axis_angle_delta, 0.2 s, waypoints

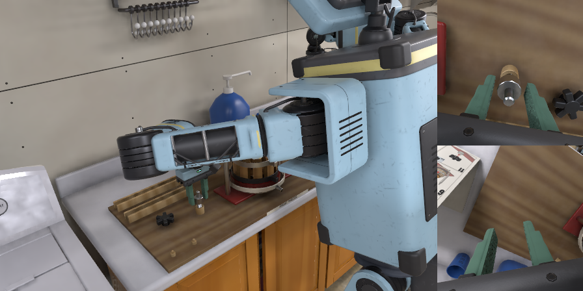R 469 -349 265, 0 0 -100, -66 75 1, 37. L 420 274 69, 1 -1 -100, 0 100 -1, 41. Base. Camera -395 777 679, 73 -54 -42, -62 -78 -8

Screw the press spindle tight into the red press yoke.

left position: 0.0 0.0 -0.3; rotation: 0.71 0.00 -0.71 0.7
base: 0.0 0.0 0.0
